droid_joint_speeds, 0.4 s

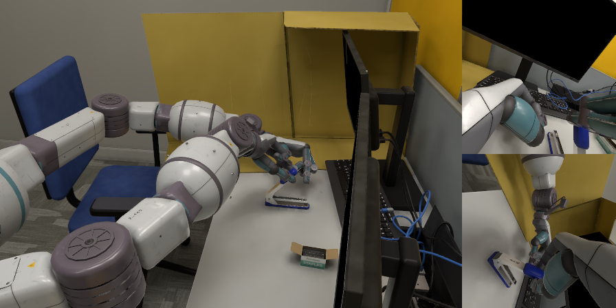R joints 144 -21 -87 61 58 -42 -10, 815 565 113, 73 13 -68, -7 99 11, 11, tips 22 36 153, 23 80 155, 9 55 83. L joints -23 96 61 77 163 -35 -14, 852 636 54, 38 -77 -51, -93 -34 -18, 0, tips 39 -61 107, 25 -64 155, 8 -55 100. Torso joints 110. Camera 866 -420 671, -19 87 -46, 98 22 1

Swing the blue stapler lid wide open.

[0.00, 0.00, 0.00, 0.00, 0.00, 0.00, 0.00, 1.00, 0.000, 0.000, 0.000, 0.000, 0.000, 0.000, 0.000, 0.000, 0.000, 0.02, -0.02, -0.01, 0.07, -0.04, 0.05, 0.04, 1.00, -0.006, 0.011, -0.002, 0.001, 0.004, -0.002, 0.002, 0.000, -0.012, 0.000]
